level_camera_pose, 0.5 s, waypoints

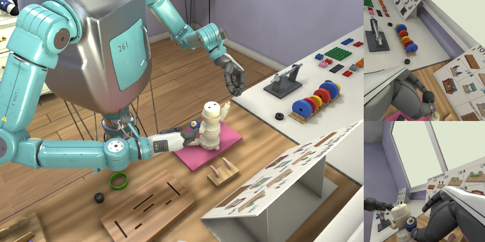R 6 548 545, 52 35 78, 85 -29 -44, 27, tips 15 17 124, 15 76 125, 6 43 74. L 176 527 714, -2 47 -88, -83 -50 -25, 13, tips 15 -27 124, 15 -65 125, 7 -44 63. Base. Camera 1460, -1 68 73, 100 2 0
R502637386552535578585471456027t500500500i500500500m500500500 L544632429498547412417450475013t500500500i500500500m500500500 B500500500

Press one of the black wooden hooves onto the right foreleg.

L541632422499544410422444473000t501486496i502514495
